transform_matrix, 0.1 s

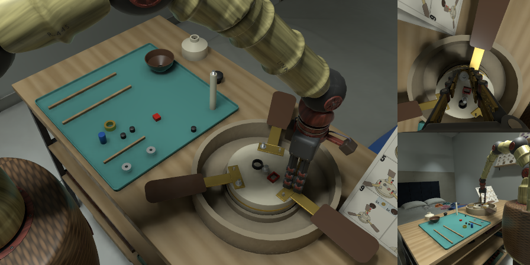R 647 -241 97, 0 0 -100, -93 -37 0, 32. Base. Camera 135 -542 868, 40 54 -74, 79 -61 -1
matrix: 0.371 -0.929 0.000 0.647 -0.929 -0.371 -0.001 -0.241 0.001 0.000 -1.000 0.097; gripper: 0.032
base: 0.000 0.000 0.000

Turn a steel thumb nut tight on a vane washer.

matrix: 0.775 -0.632 -0.001 0.647 -0.632 -0.775 0.001 -0.241 -0.001 0.000 -1.000 0.097
